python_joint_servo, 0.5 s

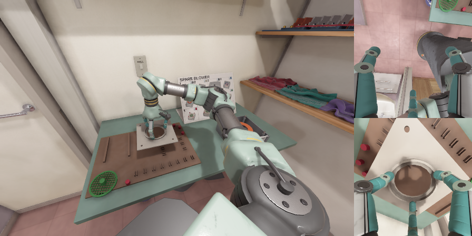R joints 88 48 -75 99 -136 128 110, 508 -282 120, 1 0 -100, 28 96 0, 95, tips 0 -53 147, 49 27 146, -49 27 147. L joints 131 54 -83 116 -108 148 -66, 319 266 347, 0 0 -100, 22 -98 0, 142, tips 0 82 147, 71 -41 147, -71 -41 147. Torso joints 326. Base. Head -42 36. Camera 91 -59 527, 60 -54 -59, -67 -74 0
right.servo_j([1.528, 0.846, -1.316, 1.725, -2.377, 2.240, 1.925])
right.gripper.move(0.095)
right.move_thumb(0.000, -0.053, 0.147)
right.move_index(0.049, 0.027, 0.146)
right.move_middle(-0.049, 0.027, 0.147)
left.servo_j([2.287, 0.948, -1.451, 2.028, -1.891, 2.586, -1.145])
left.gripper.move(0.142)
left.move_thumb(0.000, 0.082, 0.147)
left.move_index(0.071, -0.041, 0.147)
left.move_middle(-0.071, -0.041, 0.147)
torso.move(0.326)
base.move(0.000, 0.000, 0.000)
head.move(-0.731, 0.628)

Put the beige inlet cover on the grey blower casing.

right.servo_j([1.562, 1.195, -1.311, 1.905, -2.318, 2.268, 1.777])
right.gripper.move(0.080)
right.move_thumb(0.000, -0.026, 0.142)
right.move_index(0.011, 0.006, 0.136)
right.move_middle(-0.009, 0.006, 0.136)
left.servo_j([2.284, 0.948, -1.451, 2.030, -1.892, 2.584, -1.144])
